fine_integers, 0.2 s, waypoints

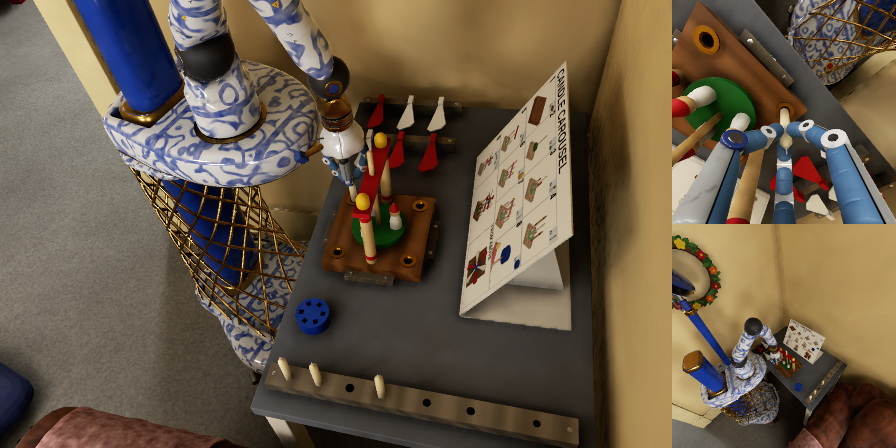R 333 23 882, 1 3 -100, -53 85 2, 8, tips 0 -9 146, 10 6 146, -13 8 146. Base. Camera 839 -630 1694, -43 49 -75, 84 52 -14
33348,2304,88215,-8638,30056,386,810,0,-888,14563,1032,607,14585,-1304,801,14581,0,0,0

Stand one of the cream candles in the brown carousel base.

33352,2309,87693,-8633,30054,383,0,0,96,14040,-285,-21,13865,112,-1,13783,-3,2,0
